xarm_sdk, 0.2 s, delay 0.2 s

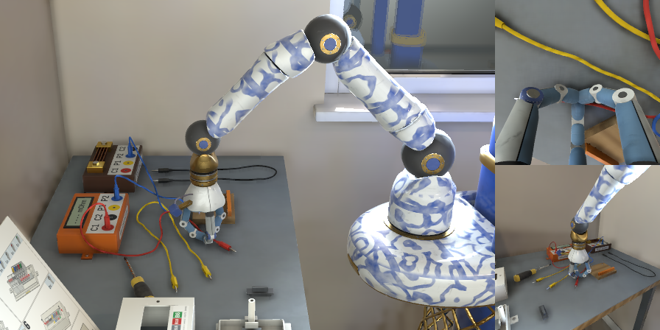R 531 -98 4, 0 0 -100, 11 -99 0, 0, tips 0 -4 133, 4 5 134, -10 7 132. Base. Camera 757 1198 833, -22 -87 -44, -97 24 1
arm.set_servo_cartesian([531.2, -97.9, 3.7, -180.0, 0.1, 6.5])
arm.set_gripper_position(0)
arm.move_thumb(0.0, -4.3, 133.4)
arm.move_index(3.9, 5.3, 134.0)
arm.move_middle(-10.0, 6.5, 131.9)
base.move(0.0, 0.0, 0.0)

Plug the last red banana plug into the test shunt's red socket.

arm.set_servo_cartesian([530.4, -98.4, 3.4, -180.0, 0.0, 6.5])
arm.set_gripper_position(24)
arm.move_thumb(0.0, -13.8, 132.4)
arm.move_index(10.5, 6.2, 131.1)
arm.move_middle(-13.5, 7.5, 130.9)
